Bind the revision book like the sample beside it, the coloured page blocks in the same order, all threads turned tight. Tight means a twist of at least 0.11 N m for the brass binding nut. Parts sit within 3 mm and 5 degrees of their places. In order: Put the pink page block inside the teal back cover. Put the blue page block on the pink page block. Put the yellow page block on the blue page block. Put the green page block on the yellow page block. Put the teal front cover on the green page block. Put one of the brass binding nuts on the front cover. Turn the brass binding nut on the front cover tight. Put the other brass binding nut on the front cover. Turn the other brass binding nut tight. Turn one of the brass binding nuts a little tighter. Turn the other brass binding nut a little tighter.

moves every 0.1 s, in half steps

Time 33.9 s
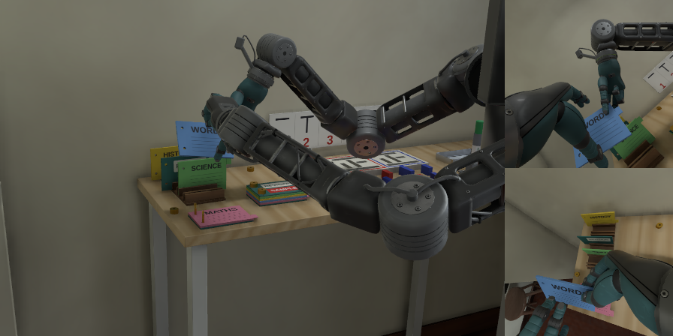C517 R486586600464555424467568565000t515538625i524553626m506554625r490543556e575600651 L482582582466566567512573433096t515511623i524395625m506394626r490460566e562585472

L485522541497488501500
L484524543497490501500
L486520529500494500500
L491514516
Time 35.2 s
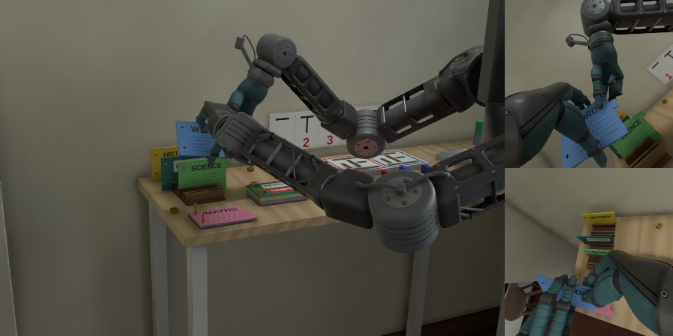C517 R486586600464555425467568565000t515538625i524553626m506554625r490543556e575600651 L478587591461566564513573433088t514506624i524403626m506404626r490460566e560586480

Lt501500501i500499500m500501500
Lt501495502i500501501m500505500r500500499
L500500500501498496500t501488502i499505501m500507500r500500497
L500500500501496496500t501482502i499509501m500508499
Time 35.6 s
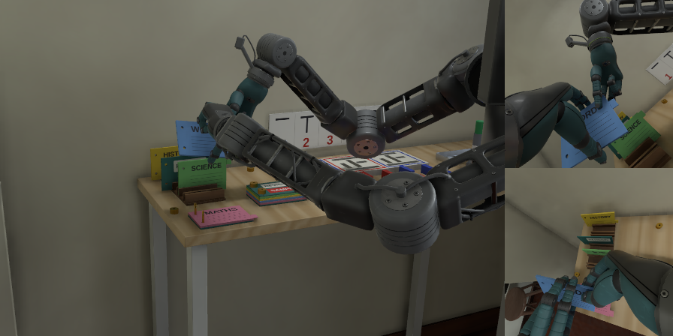C517 R486586600464555425467568565000t515538625i524553626m506554625r490543556e575600651 L478587591461566564514573434083t515503625i524405626m506406626r490460565e560586480

Lm500508499r500500497
Lt501483501i500507500m500509499r500500497
L498498499501500498500
Lm500509500r500500497
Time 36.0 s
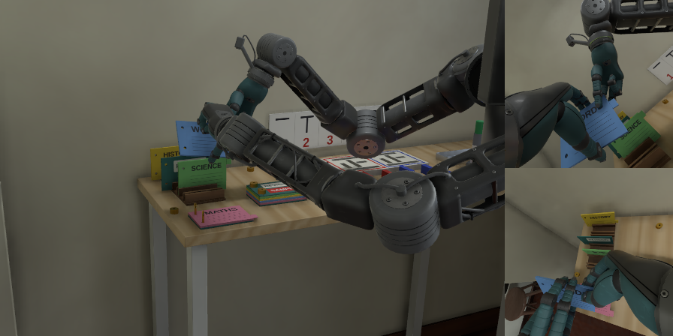C517 R486586600464555425467568565000t515538625i524553626m506554625r490543556e575600651 L479587591461566564515573434080t515502625i524407626m506407625r490460561e560586480

hold
Rt501510497i499494498m500497498 L500500500r500499497
R500500500499502497500t500503499i500498499m500499499
R500500500497504495500t500499500i500501500m500501500
